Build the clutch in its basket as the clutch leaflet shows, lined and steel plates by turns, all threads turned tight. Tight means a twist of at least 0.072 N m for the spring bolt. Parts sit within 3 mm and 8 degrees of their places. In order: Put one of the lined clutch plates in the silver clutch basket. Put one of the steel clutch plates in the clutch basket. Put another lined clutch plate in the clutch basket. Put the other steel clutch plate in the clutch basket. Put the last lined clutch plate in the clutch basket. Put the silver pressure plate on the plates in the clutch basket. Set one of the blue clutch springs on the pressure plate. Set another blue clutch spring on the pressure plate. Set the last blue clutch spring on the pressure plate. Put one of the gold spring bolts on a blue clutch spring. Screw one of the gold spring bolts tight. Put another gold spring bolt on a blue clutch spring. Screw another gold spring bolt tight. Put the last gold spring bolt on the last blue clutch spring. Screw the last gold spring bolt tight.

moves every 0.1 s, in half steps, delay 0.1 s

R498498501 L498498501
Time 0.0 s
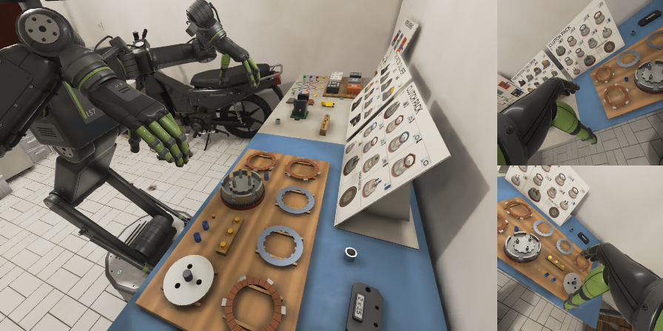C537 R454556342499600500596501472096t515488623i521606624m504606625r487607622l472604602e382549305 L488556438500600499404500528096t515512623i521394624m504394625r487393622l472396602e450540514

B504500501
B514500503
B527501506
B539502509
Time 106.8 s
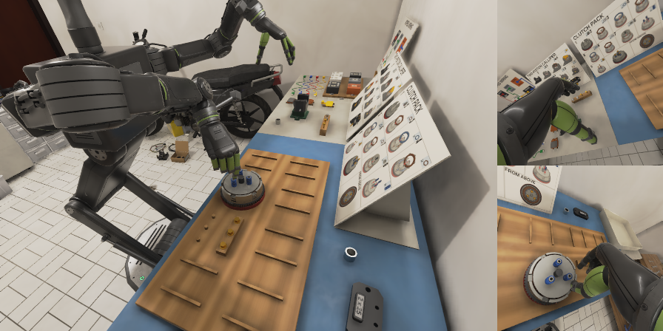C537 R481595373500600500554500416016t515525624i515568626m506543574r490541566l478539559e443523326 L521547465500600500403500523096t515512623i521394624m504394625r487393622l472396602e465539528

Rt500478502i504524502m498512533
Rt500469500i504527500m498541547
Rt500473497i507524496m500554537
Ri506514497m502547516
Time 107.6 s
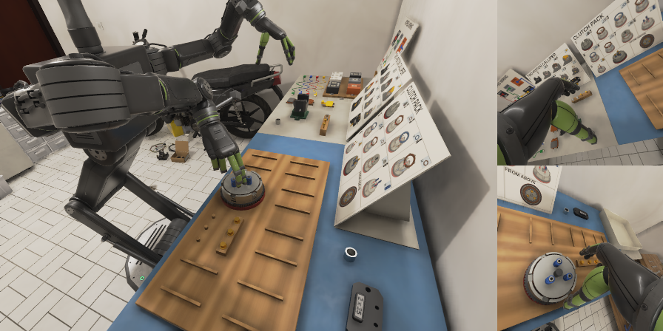C537 R481595373500600500554500416096t515488623i524606624m506606625r490541566l478539559e444523326 L521547465500600500403500524096t515512623i521394624m504394625r487393622l472396602e465539528

R499494481499498498500t500510502i500492502m500494500
R502492463496496498500t500517502i500484502m500488500
R503494440495494496500t500515501i500486501m500489500
R504502423492492496500t500511500i500490500m500489500
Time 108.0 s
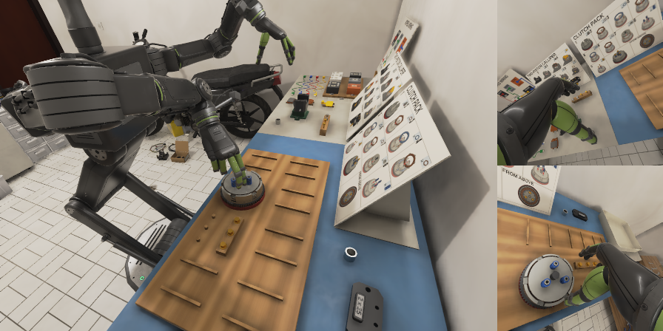C537 R482595369501600498555498416086t515497625i524597626m506600625r490541566l478539559e441523323 L521547465500600499403500523096t515512623i521394624m504394625r487393622l472396602e465539528

R503524418491492494500t500510500i500491500m500488500
R503548426493494493500t500513500i500490500m500488500
R502558446495496496500t500512500i500491500m500488500
R501556466496496498500t500510500i500489500m500488500
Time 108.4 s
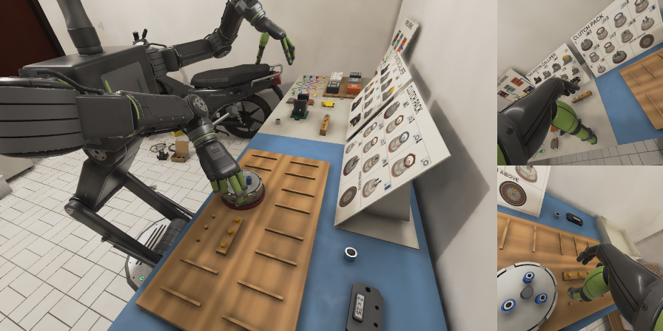C537 R483600353505600493559492420056t515513625i524583626m506585626r490541566l478539559e433526313 L521547465500600500403500524096t515512623i521394624m504394625r487393622l472396602e465539528

R500542483t500509500i500487500m500488500
R498528494t500506500i500494500m500491500
R498512497499500498500t500505499i500496499m500497499
Rt500504499i500496499m500496499
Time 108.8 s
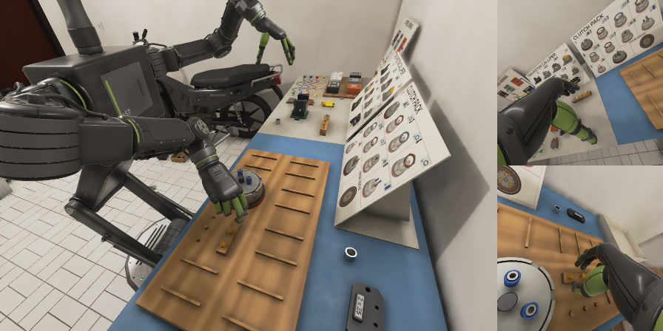C537 R484610348506600492561490421031t515524625i524569626m506570626r490541566l478539559e433531311 L521547465500600500403500523096t515512623i521394624m504394625r487393622l472396602e465539528

Rt500504499i500495499
Rt501509498i499493499m500495499r500500498l501501498
R498500501t500501500i500499500m501500500r500499500l501500500
R500508500t500497501i500502501m500501501l500500501
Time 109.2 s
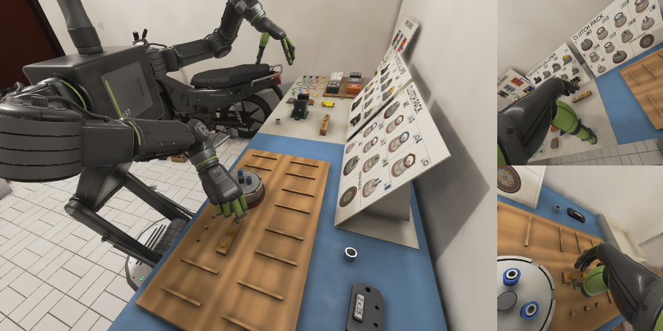C537 R484610348506599492561490421020t515530623i523564625m506566624r490541565l479539559e433531311 L521547465500600500403500524096t515512623i521394624m504394625r487393622l472396602e465539528

R500516500t499496501m500500501
R500520500i500501500r500500501
R497518499m500499500
R497512499
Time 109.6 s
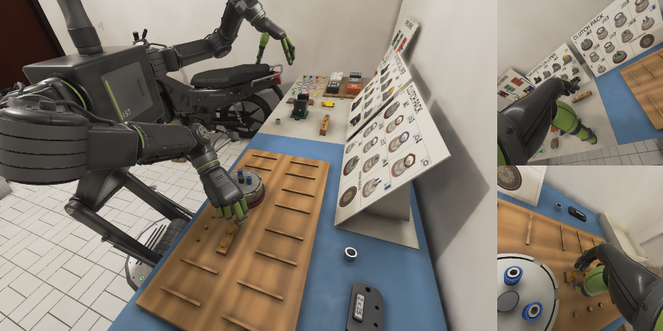C537 R484614348506599491561489421022t515528624i523566626m506566625r490540566l478539560e434533311 L521547465500600500403500523096t515512623i521394624m504394625r487393622l472396602e465539528

R497506499
hold
hold
hold
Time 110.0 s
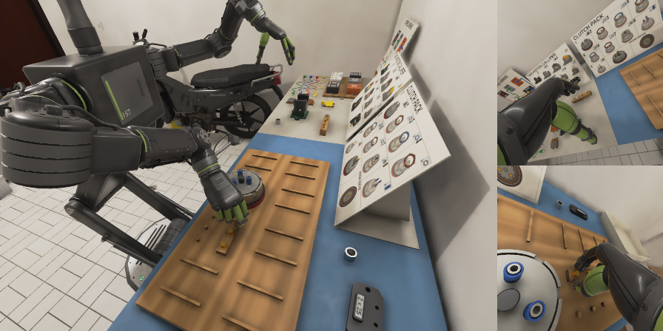C537 R484616348506599492561489421022t515529624i523565625m506565625r490540566l478539560e434534312 L521547465500600500403500524096t515512623i521394624m504394625r487393622l472396602e465539528

Rt500504500i500496500m500495500
hold
Rt500504500i500496500m500495500
Rt500504500i500495500m500495500
Rm500495500
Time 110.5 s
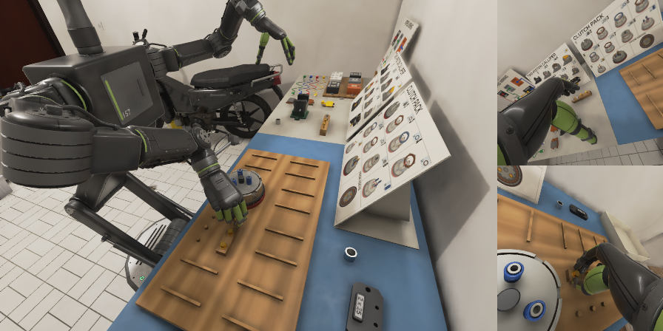C537 R484616348506599492561490421013t515532624i523561625m506560625r490540566l478539560e434534312 L521547465500600500403500523096t515512623i521394624m504394625r487393622l472396602e465539528

Rt500504500i500495500m500495500
Rt500504500i500500499m500495500
Rt500502500i500501500m500495500
Rt501506498i499496499m500497498r500500499l501500499
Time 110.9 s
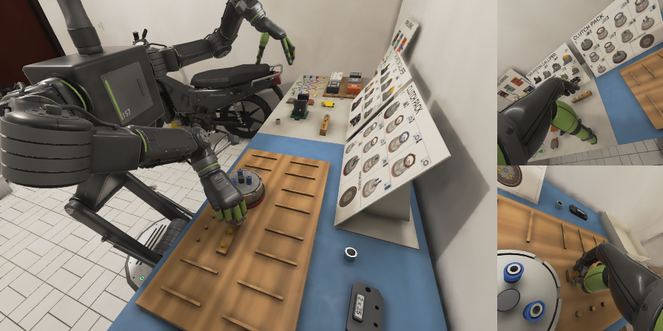C537 R484615348506599492561489421007t515535625i524559625m506555626r490540566l478539560e434534312 L521547465500600500403500523096t515512623i521394624m504394625r487393622l472396602e465539528

Rt501512496i499492498m499495496r500500497l501500497
Rt502514495i499491498m499494496
R500500500t501512496i499493498r500500497l501500497
R500498500t502514495i498492497r500500497l501500497
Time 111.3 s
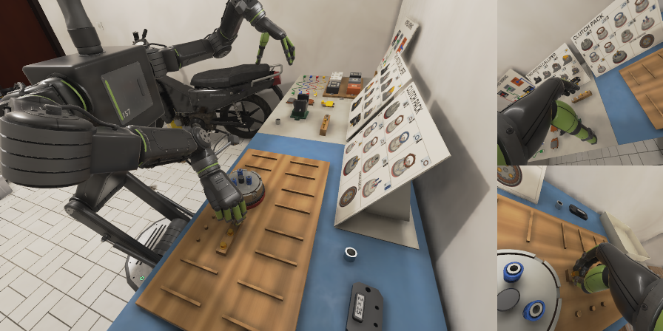C537 R484616348506599492561490421005t515536624i524558626m506553625r490540563l479539557e434534312 L521547465500600500403500523096t515512623i521394624m504394625r487393622l472396602e465539528

R500490500t502516495r500500497
R499476503500498500500t502516494i498491497r500500497l500500498
R500456507499492498500t503514495i498492497m500498499r500501497l500500498
R502440518499478498500i498491496l500500498
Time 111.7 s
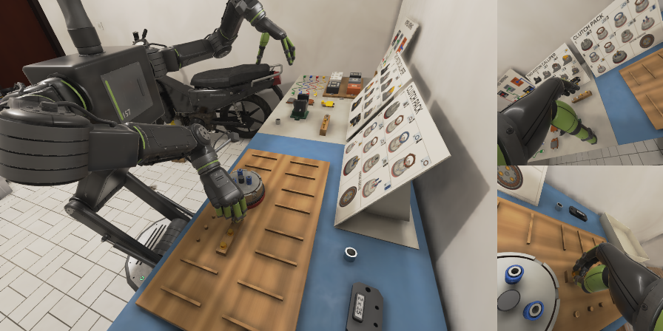C537 R484612348506599492562490422002t514538624i524558626m506552624r490540560l479539554e434533311 L521547465500600500403500523096t515512623i521394624m504394625r487393622l472396602e465539528

R506428530500462500500t503513496i497488496m500497499r500501498l500501498e476450490
R508426538500452500500t503510497i498489496m500498500r500501498
R510432539500448500500t503508497m500499500l500501499
R511452541500448500500t504509497r500501499l500501499
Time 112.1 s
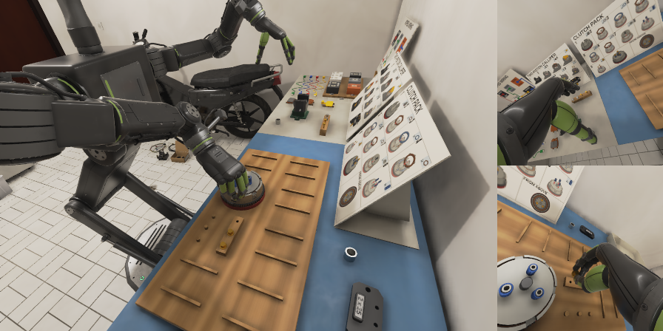C537 R486598355509599493581489443001t513538623i524558626m506550624r490541557l479540552e429524310 L521547465500600500403500524096t515512623i521394624m504394625r487393622l472396602e465539528

R512476540500448500500t504510497r499501499
R511492538500448500500r499502499l500501499
R511496538502448499500t505512496i497489496
R510498539502448499500t505514495i497488496m500499500
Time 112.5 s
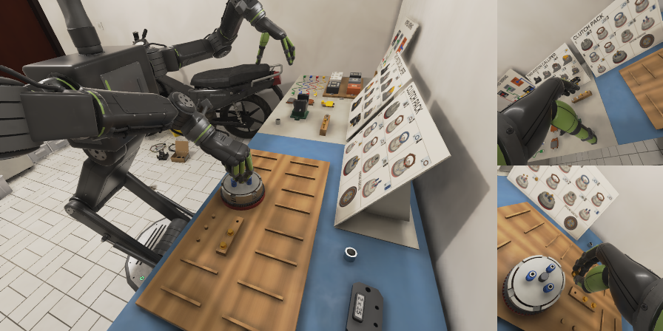C537 R489593364510599497597489478001t513538624i525557625m506550624r490543556l478542551e425521307 L521547465500600500403500523096t515512623i521394624m504394625r487393622l472396602e465539528

R511498541500448500500t505515494e496498498
R510500537500452500500t505515495i497487495m500498499e499494503
R508504530502460499500i497486495e502498503
R503512519502472499500
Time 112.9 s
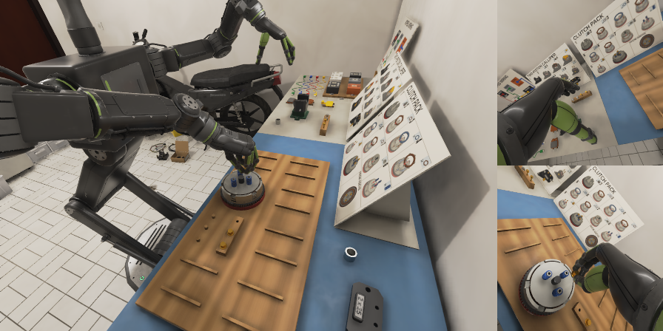C537 R492593373510599501598490515000t513539623i525558626m506550624r490543556l478542551e424520307 L521547465500600500403500523096t515512623i521394624m504394625r487393622l472396602e465539528

R499520510500486500500
R499518503t507514495i496486494m500495497
R498508501
R497500499
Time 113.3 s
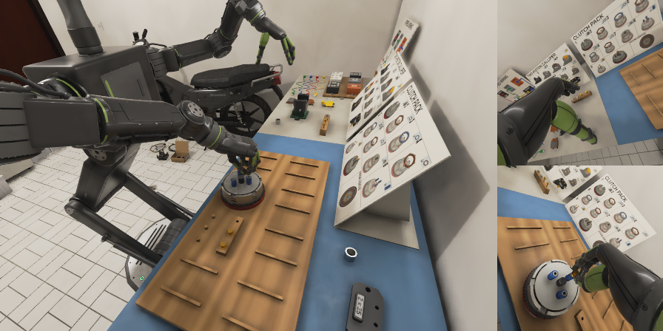C537 R492597375510599502596490524000t513539623i525557626m506549623r490543556l478542551e425522307 L521547465500600500403500524096t515512623i521394624m504394625r487393622l472396602e465539528

hold
hold
R499502496
R503504493
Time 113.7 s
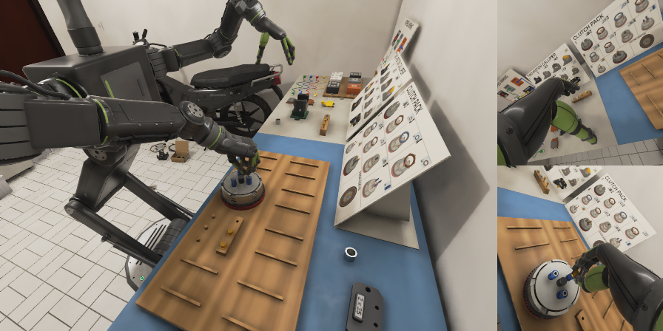C537 R492597375510599502596489524000t513539623i525557626m506549623r490543556l478542551e425522307 L521547465500600500403500524096t515512623i521394624m504394625r487393622l472396602e465539528

R503504493t508514495i496485494m500497499
R501504497
R497504499
R497504499
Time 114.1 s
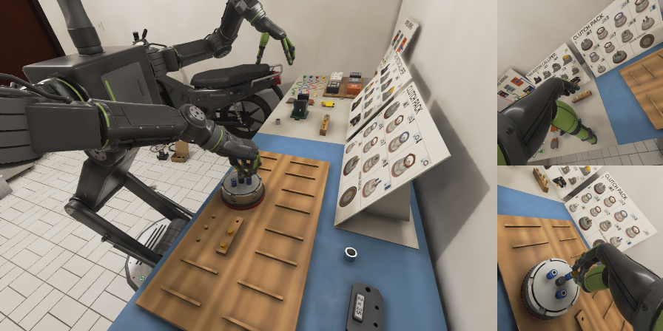C537 R493599374510599502596489524000t514539624i526557626m506549623r490543556l478542551e425523307 L521547465500600500403500523096t515512623i521394624m504394625r487393622l472396602e465539528

R497506499
hold
Rt509514495
hold
R497504499
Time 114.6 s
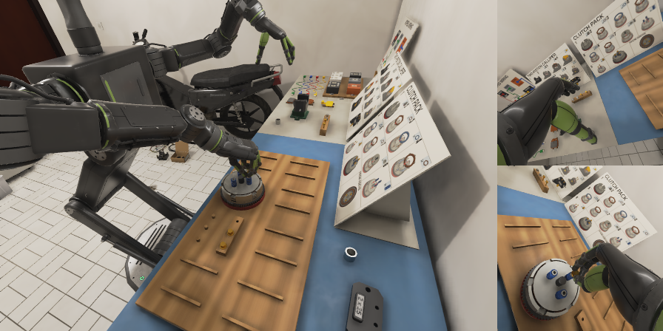C537 R493599374511599502596489524000t514539624i526557626m506548623r490543556l478542551e426524307 L521547465500600500403500523096t515512623i521394624m504394625r487393622l472396602e465539528

R499504498
R501502497
hold
R498502497
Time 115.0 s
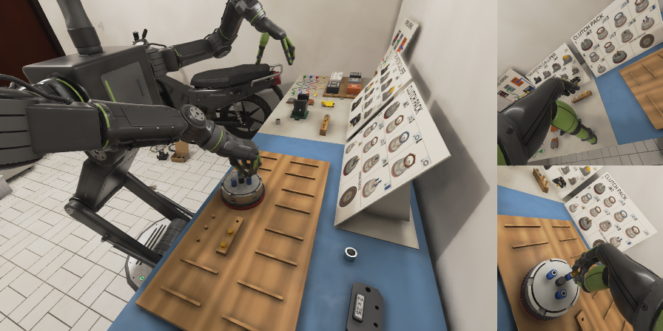C537 R493599374510599502596489524000t514539624i526557626m506548623r490543556l478542551e425524307 L521547465500600500403500523096t515512623i521394624m504394625r487393622l472396602e465539528

R496502498
R493502497
hold
R494502499
